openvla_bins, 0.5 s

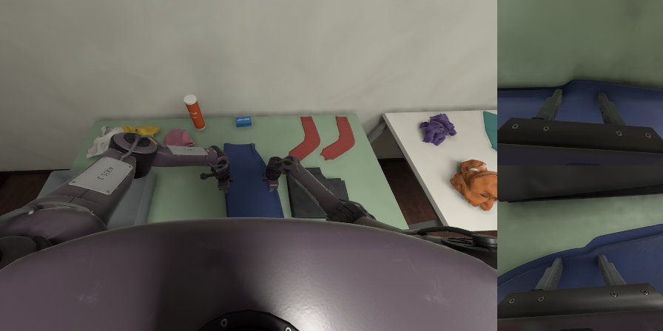R 115 101 896, 0 47 88, 5 88 -47, 60. L -119 106 888, 0 46 89, -4 -89 46, 60. Base. Head 0 62. Camera 856, 0 -47 -88

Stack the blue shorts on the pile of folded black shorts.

128 129 129 129 128 128 116 128 130 132 128 128 128 117 128 128 128 128 128
